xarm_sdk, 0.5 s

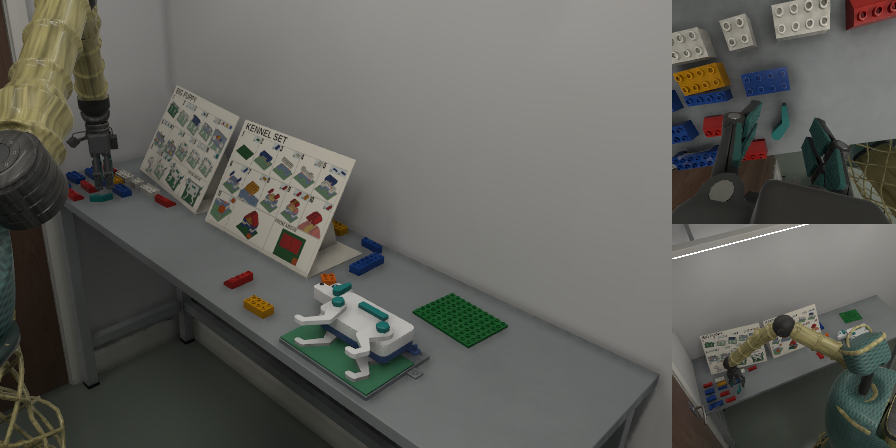R 818 84 64, 0 -1 -100, -88 -48 1, 66. Base. Camera -781 -903 781, 89 17 -43, 20 -98 3
arm.set_servo_cartesian([818.3, 83.9, 64.0, 179.5, -0.4, -61.4])
arm.set_gripper_position(503)
base.move(0.0, 0.0, 0.0)

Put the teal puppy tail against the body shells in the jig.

arm.set_servo_cartesian([814.6, 80.7, 31.5, 179.9, -0.6, -58.8])
arm.set_gripper_position(234)
